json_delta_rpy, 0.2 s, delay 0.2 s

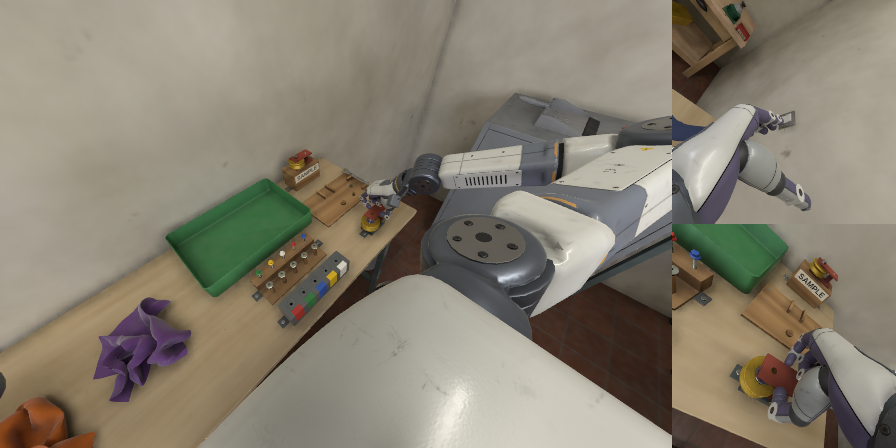R 334 -488 72, 0 0 -100, 100 1 0, 19, tips 17 23 107, 17 69 108, 7 45 63, -10 43 56, -22 42 51. L 467 480 592, 98 19 9, 16 -94 29, 96, tips 15 12 123, 21 -106 124, 4 -106 125, -13 -107 122, -28 -104 102. Base. Head -47 51. Camera 101 -56 594, 43 -47 -77, -73 -68 0

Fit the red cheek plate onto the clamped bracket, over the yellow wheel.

{"right": {"position": {"x": 0.4, "y": -0.3, "z": -2.0}, "grip": 0.04}}
